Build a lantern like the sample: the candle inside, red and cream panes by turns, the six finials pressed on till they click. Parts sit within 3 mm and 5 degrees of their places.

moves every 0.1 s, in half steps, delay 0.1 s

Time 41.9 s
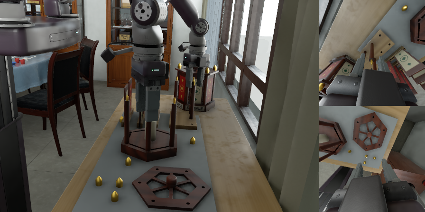C519 R493561411500600500536500407058e463442421 L538577536501600501410501456040e486473536

L498518500
hold
hold
L498498500500500500467
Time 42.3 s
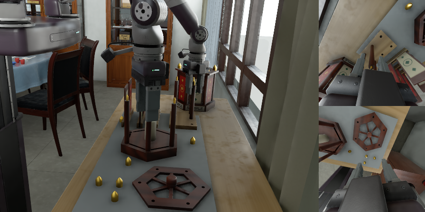C519 R493561412500600500536500407058e463442421 L538582536501600501410501456040e486477536

hold
L498498502
hold
hold
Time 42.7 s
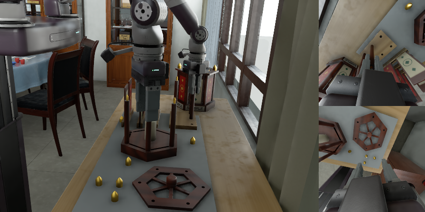C519 R493561411500600500536500407058e463442421 L538582536501600501410501456015e486477536

hold
L496478500
L494460497
L478458484498500500500
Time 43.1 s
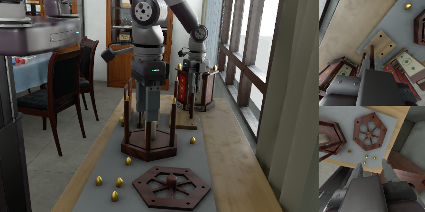C519 R493561412500600500536500407058e463442421 L538579536501600501410501456015e486476536

L457468467
L437476449
L424480438
L415484433
